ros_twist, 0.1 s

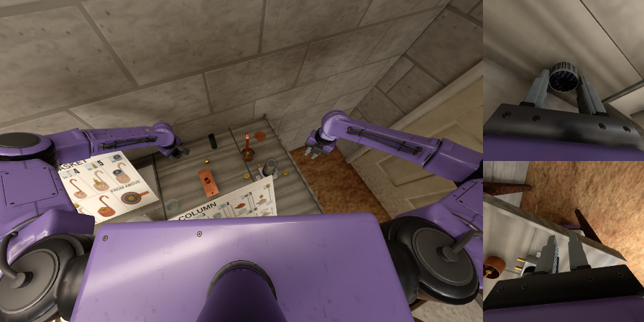R 421 -320 123, 0 0 -100, -56 -83 0, 21. L 500 317 29, 13 15 -98, -77 64 0, 46. Base. Head -2 66. Camera 110 -2 756, 41 -2 -91, -4 -100 0

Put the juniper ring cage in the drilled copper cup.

right_twist: {linear: {x: 0.000, y: 0.000, z: 0.000}, angular: {x: 0.00, y: 0.00, z: 0.00}}
right_gripper: {position: 0.021}
left_twist: {linear: {x: -0.004, y: 0.000, z: 0.022}, angular: {x: 0.00, y: 0.00, z: 0.00}}
left_gripper: {position: 0.040}
cmd_vel: {linear: {x: 0.000, y: 0.000}, angular: {z: 0.00}}
head: {pan: 0.00, tilt: 0.00}
